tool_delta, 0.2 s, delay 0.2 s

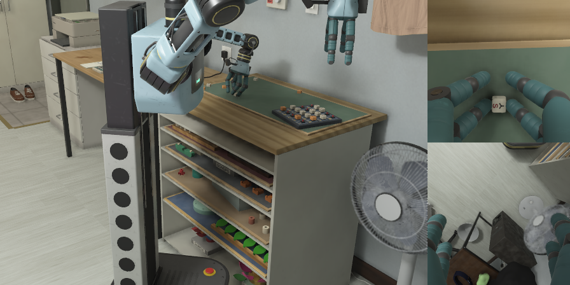R 291 239 1116, 0 100 0, 15 0 99, 112, tips 19 -66 131, 19 66 131, -19 66 131, -19 -66 131. L 94 605 2012, -28 94 -19, -57 0 82, 15, tips 19 15 131, 19 -17 131, -19 -16 132, -19 16 131. Base. Camera 636, 0 39 92, 100 -1 0

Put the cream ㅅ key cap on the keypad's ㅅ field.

R500500500500500500500 L502500495500500500487t500492500i500506500m500501499r500501500 B500500500
